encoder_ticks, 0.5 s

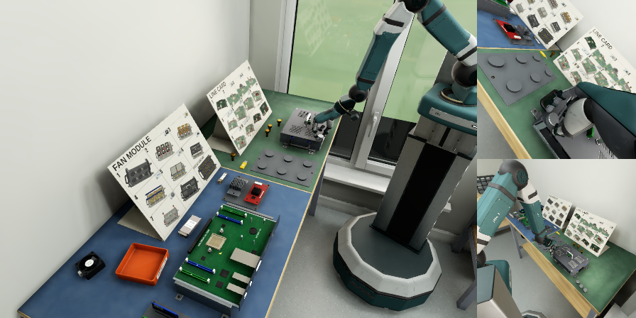R joints 57 43 128 -27 0, 326 -383 68, 0 0 -100, 54 -84 0, 3, tips -1 34 124, 31 60 124, 7 44 75. Torso joints 804. Base. Camera 1393 148 832, -57 -54 -62, -69 72 0
2696,2532,3502,1739,2049,3,-1,34,124,31,60,124,7,44,75,804,0,0,2048

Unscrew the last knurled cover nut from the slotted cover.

2696,2533,3502,1739,2048,13,17,29,124,15,65,125,7,44,75,805,0,0,2048
